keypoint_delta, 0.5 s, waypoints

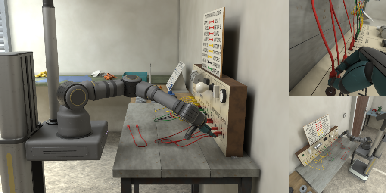R 290 419 1185, 76 65 8, -10 0 100, 0, tips 12 32 104, 13 50 105, 5 34 54. Base. Camera 499, 0 21 98, 100 0 0

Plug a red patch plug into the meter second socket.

R506502503500500493501500493t505530483i507469482m500500500 B500500500
